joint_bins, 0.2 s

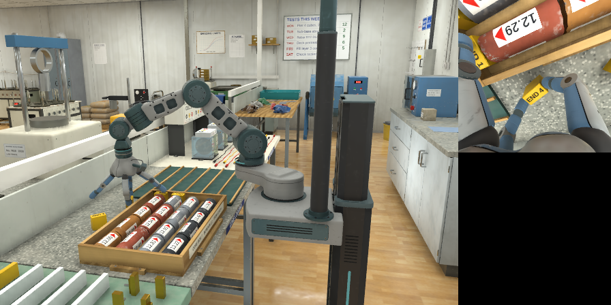R joints 34 -58 39 82 7 61 -5, 616 66 48, -1 -7 -100, 92 38 -4, 160, tips 0 -126 136, 32 0 159, 0 128 134, -30 0 159. Torso joints 550. Base. Camera -46 1262 537, 22 -94 -24, -97 -23 -1

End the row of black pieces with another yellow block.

128 128 128 128 128 128 128 255 128 128 128 122 128 125 128 128 128 135 128 125 128 128 128 128
